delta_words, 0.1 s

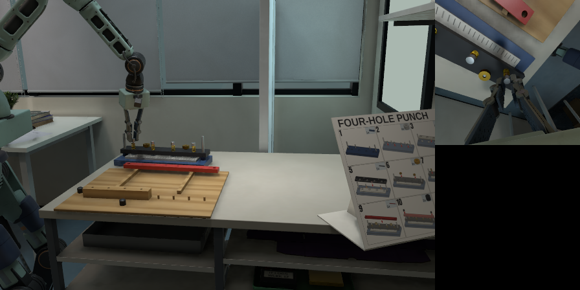R -328 331 1462, -15 97 21, -82 0 -58, 14. Base. Camera 439, -1 25 97, 100 2 0

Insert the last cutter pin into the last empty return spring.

R down 2 close 14 B500500500
